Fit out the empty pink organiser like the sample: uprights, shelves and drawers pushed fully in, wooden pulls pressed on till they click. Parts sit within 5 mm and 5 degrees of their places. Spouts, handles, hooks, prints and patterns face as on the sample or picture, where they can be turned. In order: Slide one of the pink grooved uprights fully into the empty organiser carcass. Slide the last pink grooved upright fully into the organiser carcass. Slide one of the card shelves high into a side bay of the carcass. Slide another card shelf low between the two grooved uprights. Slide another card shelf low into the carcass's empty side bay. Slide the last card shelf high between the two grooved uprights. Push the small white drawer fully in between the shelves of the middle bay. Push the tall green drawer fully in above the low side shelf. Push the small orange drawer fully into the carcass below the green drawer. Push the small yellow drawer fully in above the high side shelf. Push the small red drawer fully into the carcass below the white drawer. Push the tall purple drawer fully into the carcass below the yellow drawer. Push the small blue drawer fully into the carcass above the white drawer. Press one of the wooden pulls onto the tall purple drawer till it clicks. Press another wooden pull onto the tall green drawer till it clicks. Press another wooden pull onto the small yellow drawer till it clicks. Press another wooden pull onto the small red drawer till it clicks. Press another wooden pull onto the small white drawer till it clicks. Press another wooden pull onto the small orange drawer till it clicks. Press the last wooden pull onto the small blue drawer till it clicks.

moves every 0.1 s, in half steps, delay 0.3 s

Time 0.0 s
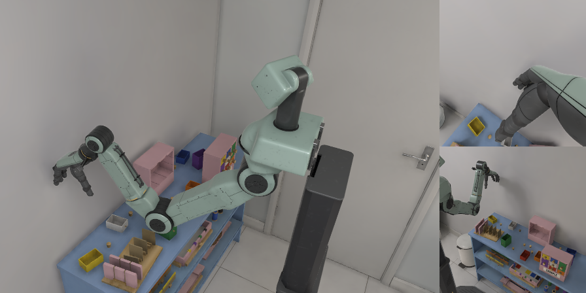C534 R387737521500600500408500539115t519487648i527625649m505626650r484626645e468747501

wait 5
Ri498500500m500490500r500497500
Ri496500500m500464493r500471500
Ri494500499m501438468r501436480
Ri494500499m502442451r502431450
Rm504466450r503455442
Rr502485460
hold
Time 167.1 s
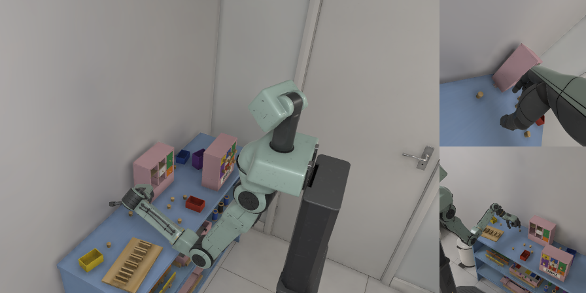C534 R433813577512596524497476597045t520512649i520600650m508552590r486548580e506791500

R439508420499472476500
R439506420499472478500
R438506422499472478500
R438508422501472478500
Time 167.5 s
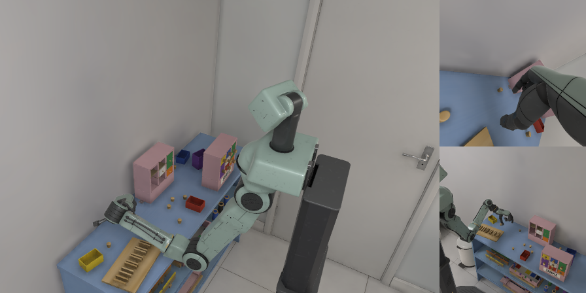C534 R418815558525592529469480593045t520512649i520600650m508552590r486548580e499788495

R439510420501472478500
R439510420501472478500
R439508420501472478500
R441510419501472478500
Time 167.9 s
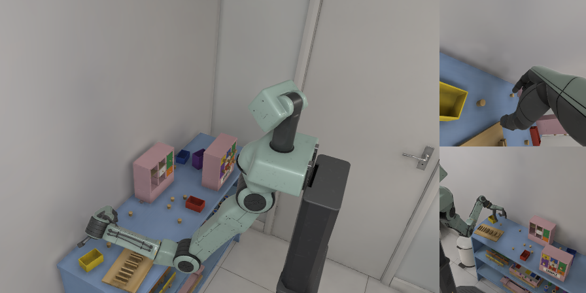C534 R405816541535587536447486584045t520512649i520600650m508552590r486548580e490784489

R445512419501472480500
R450514426501474482500
R461516446500482486500
R476514468499490492500
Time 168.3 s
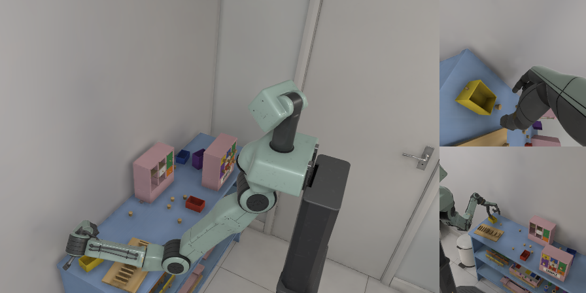C534 R394818525540580545431495572045t520512649i520600650m508552590r486548580e480778482

R490508486
hold
hold
hold
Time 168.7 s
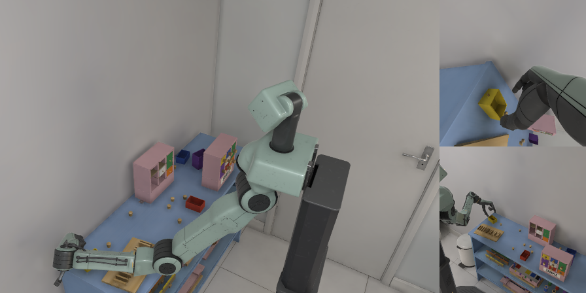C534 R388821517542576549424500565045t520512649i520600650m508552590r486548580e474773478

hold
R500512500
R502524500
R502536500500498500500
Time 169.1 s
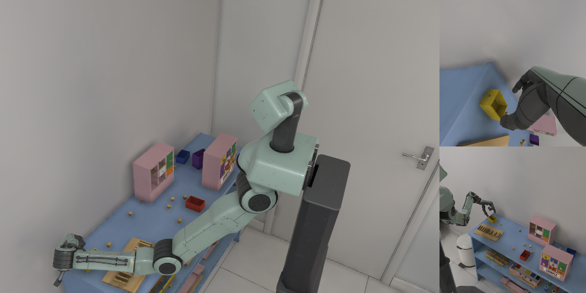C534 R388821517542577548424500565045t520512649i520600650m508552590r486548580e475773479

R502542500
R502544500
R500538500
R500526500
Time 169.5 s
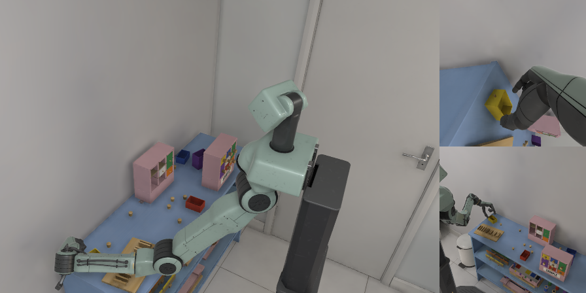C534 R388828517542577549424500565045t520512649i520600650m508552590r486548580e475774479

R500514500
R500506500
R500502500
hold
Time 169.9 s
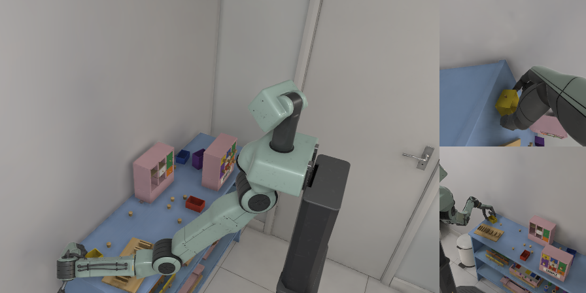C534 R388834517541577549424500565045t520512649i520600650m508552590r486548580e474773479

hold
Rt500505500i500497500
Rt500509500i500494500
Rt500511500i500491500
Rt500509500i500489500
Rt500503500i500495500
Rt500499500i500499500
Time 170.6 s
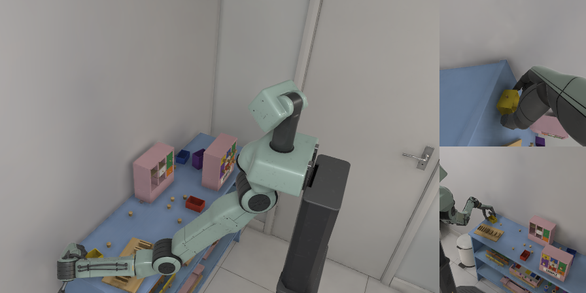C534 R388835517541577549424500565037t520518649i520596650m508552590r486548580e474773479

Rt501508498i501492498m500500498r500500498
Rt501517497i502483497m500500496r500500496
Rt502523495i503478495
Rm500500496r500500496
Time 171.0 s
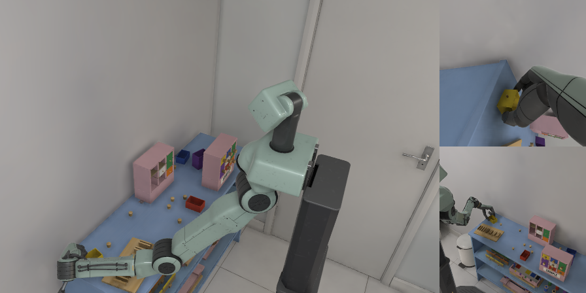C534 R388835517541577549424500565030t520522649i520590650m508552589r486548579e474773479

Rt502523495i503478495m500500496r500500497
Rm500500496r500500497
Rm500500496r500501497
Rm500500496r500501497
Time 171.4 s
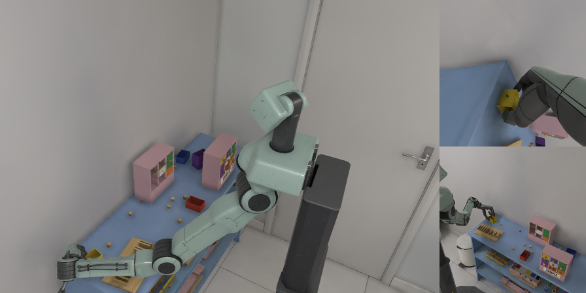C534 R388835517541577549424500565027t520524648i520589650m508552584r487548574e474773479

hold
R500496500i502478495m500500497r500501497
R500490500
R505478505500498500500m500501498r500501498
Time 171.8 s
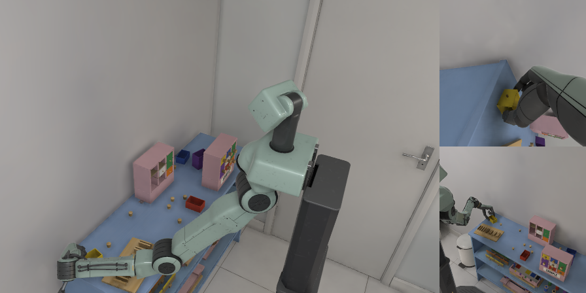C534 R388835517541577549424500565027t520524648i521589650m508552579r486549571e474773479

R512466514500492500500
R521462525498486500500m500501499r500501499
R531466537498480498500
R536472546498478498500
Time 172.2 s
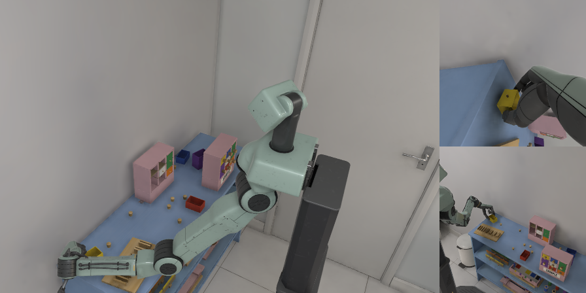C534 R389830519540577550422500562028t520524648i520589650m508553577r486551568e478776479

R539474550498474498500t501521496i503479496
R544472557498470498500
R552472562498466498500
R555472567498464498500t501520496i502480496
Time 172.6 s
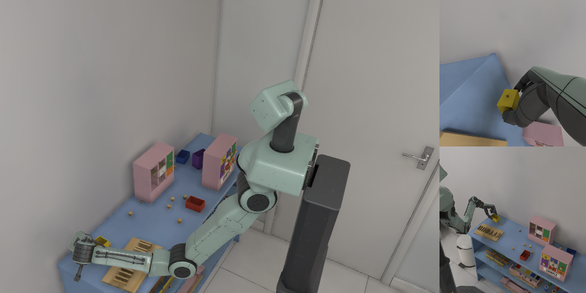C534 R396823528532578554412502548028t520524648i520589650m508554576r486551568e492785484

R557472569498464498500t501519496i502481496
R557472569498464498500t501518497i502482497
R559474567498464498500t501517497
R559474567500464498500i503483497
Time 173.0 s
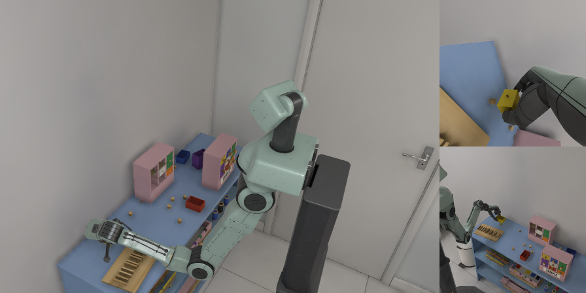C534 R407817542517579559403504522028t520524648i519589650m508554576r486551568e509793490

R559474569500464498500t501516497i502484497
R559476569498464500500t501515497i502485497
R561476567500464500500
R561478567500462500500i502486497
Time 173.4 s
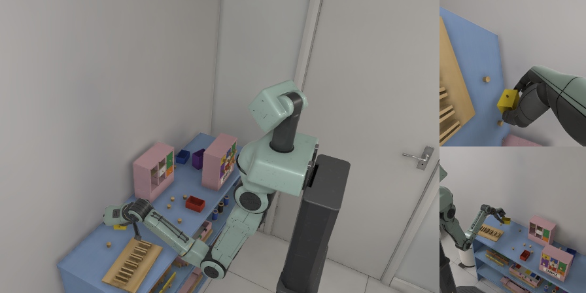C534 R420811557500579561400505494028t520524649i520589650m508554576r486551568e520796494

R561478567500462500500
R561478567500464500500t501517497i502484497
R559478569500464500500t501519496i502482496
R559480569500464500500t501521496i503480496
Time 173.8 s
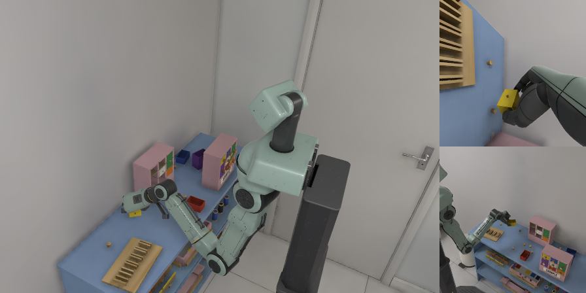C534 R433806572482579558406504466028t520524648i519589650m508554576r486551568e525796500

R559480569500464500500
R559480569500464502500
R556480571500462502500
R554480573500462500500
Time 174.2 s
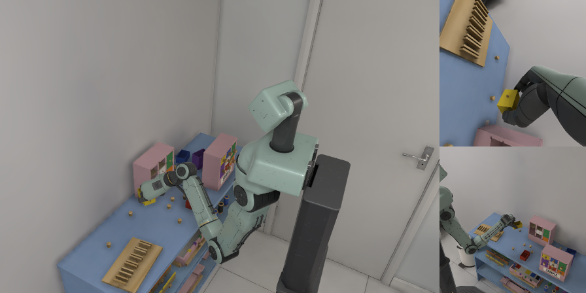C534 R446801587465578551419503441028t519524648i520589650m508554576r486551568e525793513

R548480576500464500500t501519496i502481496
R539482578500466502500
R528484569500472502500
R513486550500480500500
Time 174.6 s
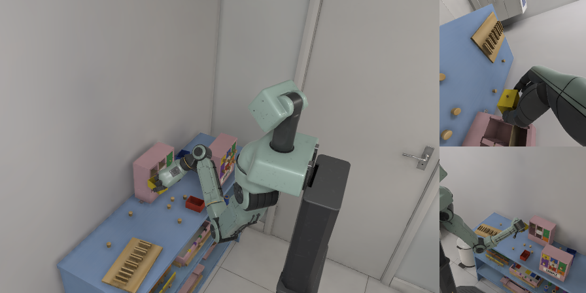C534 R457796602450577539440502420028t519524648i520589650m508554576r486551568e526784533

R502492531500490500500
R498496512
R500500500500500498500
hold
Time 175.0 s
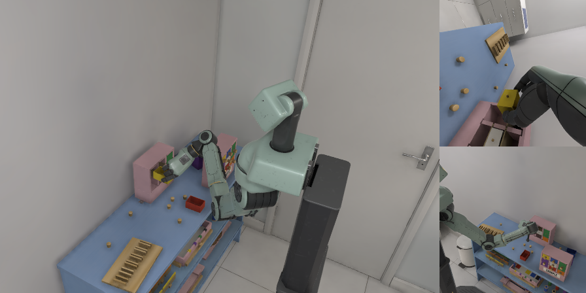C534 R461794614442576530454500411028t519524648i519589650m508554576r486551568e525774547

hold
hold
R498500502
R493500503500498500500
R491500505500496500500
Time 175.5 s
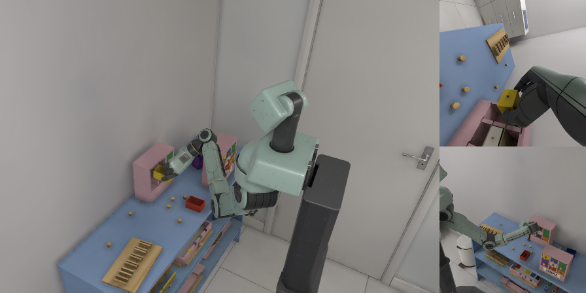C534 R461794614443577530454500411028t519524648i519589650m508554576r486551568e525774547

R489502505
R489502505500498500500
R491500505
R491498505
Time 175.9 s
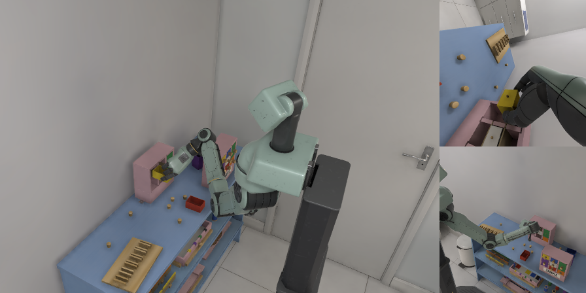C534 R459794615443577529455500410028t519524648i519589650m508554576r486551568e524773549

R491500505
R491500505
R491498505
R491498505
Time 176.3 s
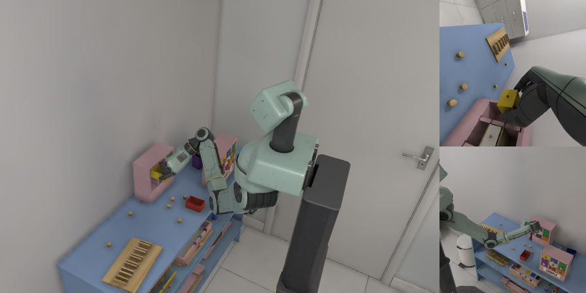C534 R457794616442577528456500410028t519524648i519589650m508554576r486551568e523771550

R489500505
R490500503
R492500503
R491500505
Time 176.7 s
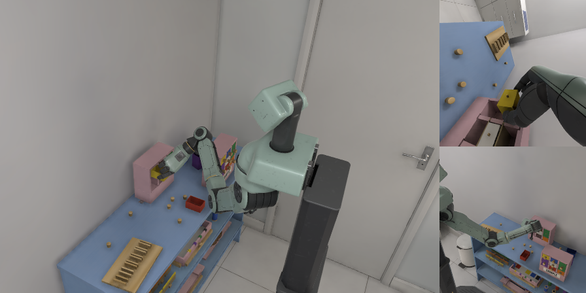C534 R455794617442577528456500410028t519524648i519589650m508554576r486551568e521770551

R491498505
R491498505
R489500505
R489500505
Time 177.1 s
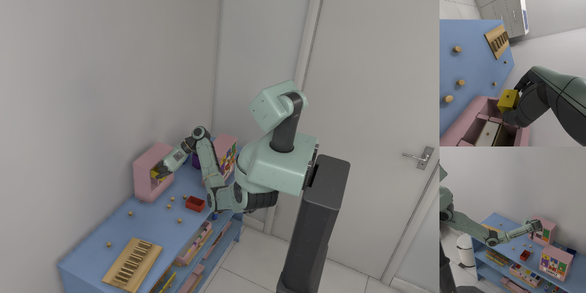C534 R453794618442577528456500410028t519524648i519589650m508554576r486551568e520769552

R491500505
R491500505
R491498505
R491498505
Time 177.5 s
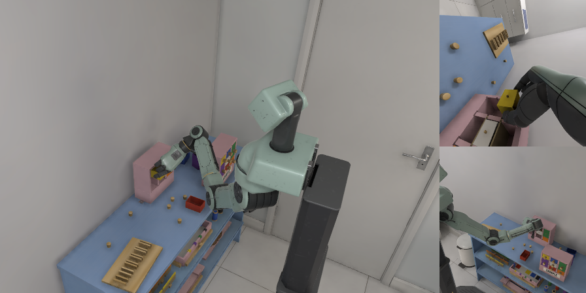C534 R451794619442577528456500410028t519524648i519589650m508554576r486551568e519768553

R492500503
R494500501
hold
R500500500
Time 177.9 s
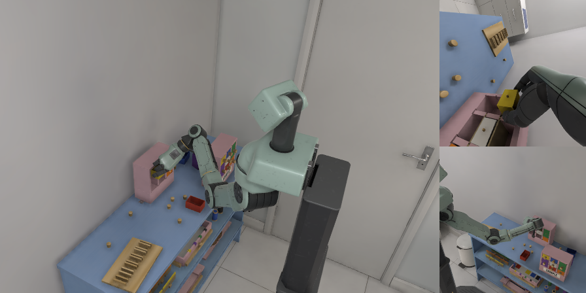C534 R449794620442577528456500410028t519524648i519589650m508554576r486551568e518766554

hold
Rt501516497i502485497
Rt501507499i501494499
Rt500499500i500501500
hold
Rt500499500
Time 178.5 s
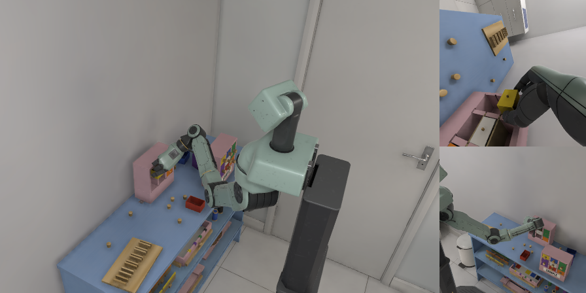C534 R448794620442577529456500410028t519524648i519589650m508554576r486551568e518766554

Ri501500500
Rt500498500i500502500
Rt500494500i500506500m500499503r500499502
Rt500493500i500507500m500499507r500499506
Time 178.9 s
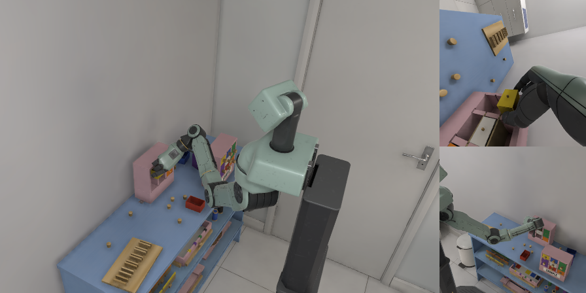C534 R448794620442577529456500410032t519521649i519591650m508554576r486551568e518766554

Rt500496500i500504500m500498509r500497508
Rm500500507r500498508
Ri500499500m500500506r500499506
Rm500501504
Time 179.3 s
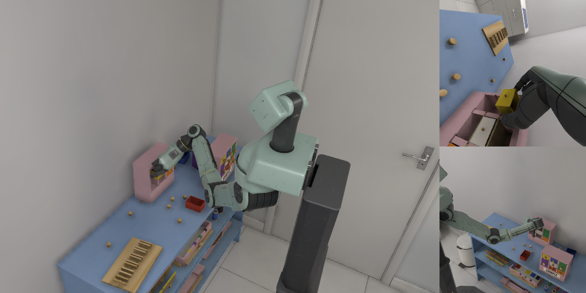C534 R448794620442577529456500410040t519515649i520598650m508552583r486550573e518766554

Rr500500502
hold
R505500497m500500501
R511500494
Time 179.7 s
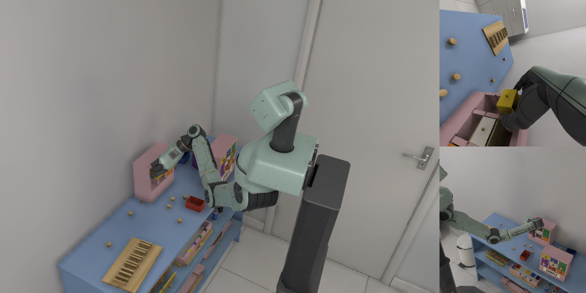C534 R448794620442577529456500410040t519515649i520597650m508553589r487548579e518766554

R522500489
R533498483
R532496474
R525496467
R508494461
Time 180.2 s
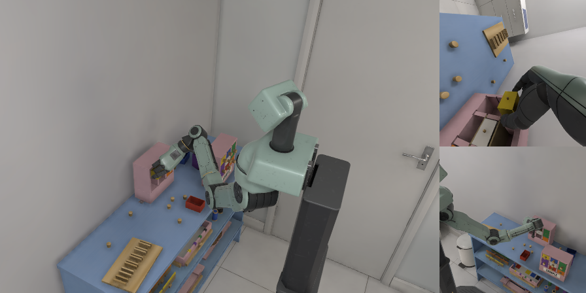C534 R453794618442577529456501410040t519515649i520597650m508552590r487548579e521769552

R490490458498500500500
R476492470
R469494487
R469496502
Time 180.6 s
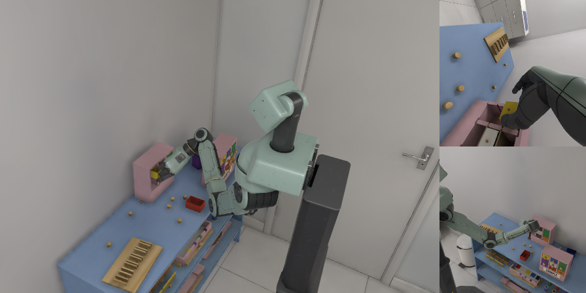C534 R456793611442577529456500410040t519515649i520597650m508552590r487548579e522775546

R473498508
R474500512
R474500512
R476500511
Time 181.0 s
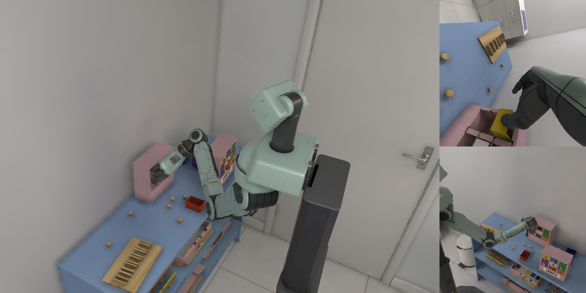C534 R449791608443577528456500410040t519515649i520597650m508552590r487548579e519774546

R480498511
R485498508
R491500505
hold
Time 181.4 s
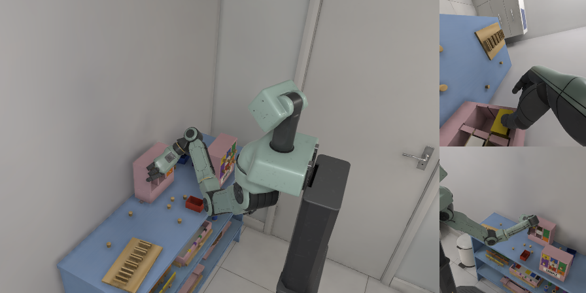C534 R444792611443577528456500410040t519515649i520597650m508552590r487548579e516770549

R496500501
hold
Rt497500500
Rt496498500i500501500
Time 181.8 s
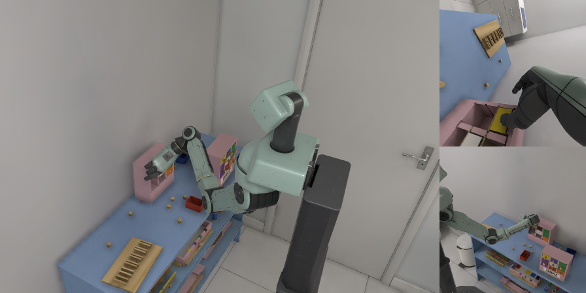C534 R443791612443577528455500411040t522516649i520597650m508552590r487548579e516770549

R502502498t496496500i500503500
R509502495t495495500
R522500489t496495500
R535500481t498497500
R541502482498512500500t502500500
R537506485496526499500
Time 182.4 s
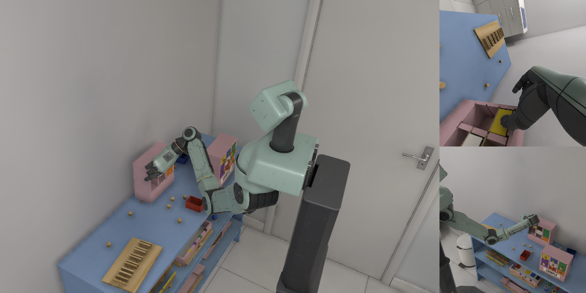C534 R445791611443577528456500410045t517512649i520599650m508552590r487548579e517772548

R528508490496532497500
R521508495496536497500t501501500
R518508499496536499500
R516508500496536499500
